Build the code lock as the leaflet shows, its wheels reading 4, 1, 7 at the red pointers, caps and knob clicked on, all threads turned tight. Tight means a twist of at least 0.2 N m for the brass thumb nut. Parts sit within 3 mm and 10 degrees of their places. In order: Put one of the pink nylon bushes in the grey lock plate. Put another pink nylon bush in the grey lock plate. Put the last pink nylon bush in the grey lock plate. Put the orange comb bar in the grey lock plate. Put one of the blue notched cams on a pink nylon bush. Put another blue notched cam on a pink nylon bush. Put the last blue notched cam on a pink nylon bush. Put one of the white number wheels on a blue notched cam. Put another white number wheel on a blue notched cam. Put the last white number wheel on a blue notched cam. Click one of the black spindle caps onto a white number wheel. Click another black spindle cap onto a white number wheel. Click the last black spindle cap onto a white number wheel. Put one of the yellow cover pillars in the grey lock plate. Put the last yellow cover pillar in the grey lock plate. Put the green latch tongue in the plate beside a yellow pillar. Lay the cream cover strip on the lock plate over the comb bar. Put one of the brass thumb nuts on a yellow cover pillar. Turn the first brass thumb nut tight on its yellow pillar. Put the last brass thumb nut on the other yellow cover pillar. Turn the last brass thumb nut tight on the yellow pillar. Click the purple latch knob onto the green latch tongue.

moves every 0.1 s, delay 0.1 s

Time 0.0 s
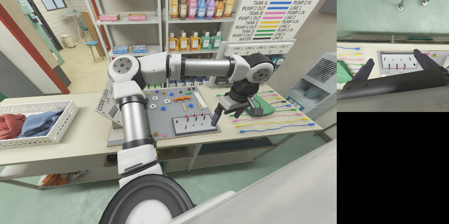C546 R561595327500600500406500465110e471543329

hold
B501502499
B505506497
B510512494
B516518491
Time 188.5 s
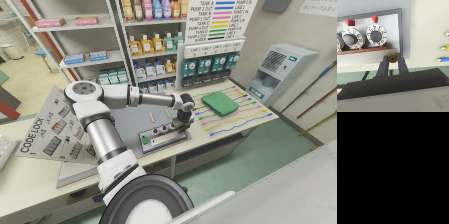C546 R519643345500600500593500537023e438556317

R500500500500553500500
R500500500500553500500
R501500500500553500500
R501500500500553500500
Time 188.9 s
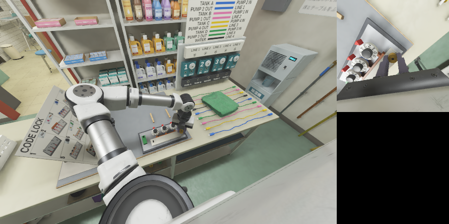C546 R519643345500600500592500461023e438558317

R501500500500553500500
R501500500500553500500
R501500500500553500500
R501500500500554500500
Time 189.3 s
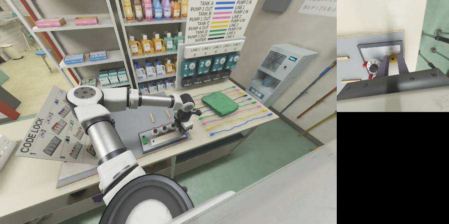C546 R519643345500600500539500408023e437560317

R501500500500554500500
R501500500500553500500
R501500500500553500500
R501500499500553500500
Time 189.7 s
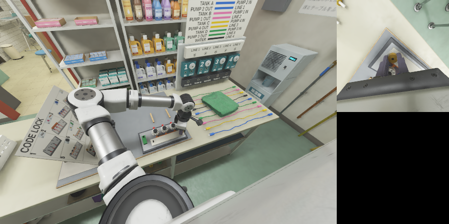C546 R519643345500600500463500407023e437561317

R501500499500553500500
R501500499500553500500
R501499499500553500500
R501499499500553500500
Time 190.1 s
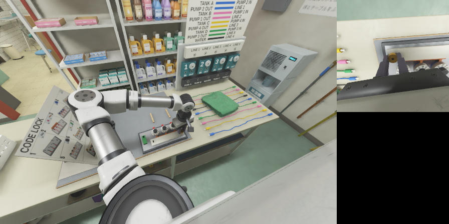C546 R519643345500600501409500459023e436563317

R501499499500553500500
R501499499500554500500
R501499499500554500500
R500499499500552500500
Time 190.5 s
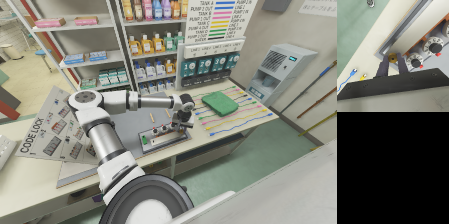C546 R519643345500600501406500535023e436564317

R500499499500544500500
R500499499500533501511
R500499499500519501500
hold
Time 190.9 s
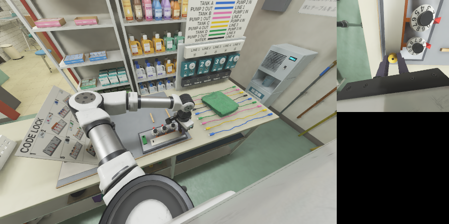C546 R519643345500600500446500584023e436565317

R500500500500501500500
R500501500500499500500
R500501500500494500500
R500500500500487500500
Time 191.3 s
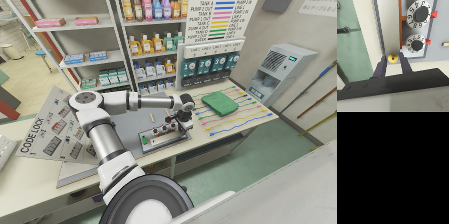C546 R519643345500600500451500587034e436565317

R500500500500479500500e499503500
R500500500500470500500
R500501500500459500500
R500500500500449500500
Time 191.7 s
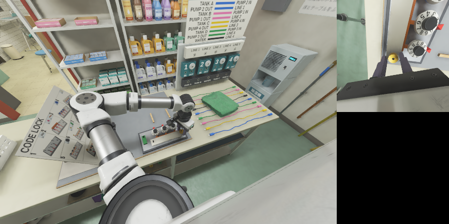C546 R520643345500600500428500569034e436565317

R500500500500445500500
R500500500500444500500
R500500500500444500500
R500500500500444500500
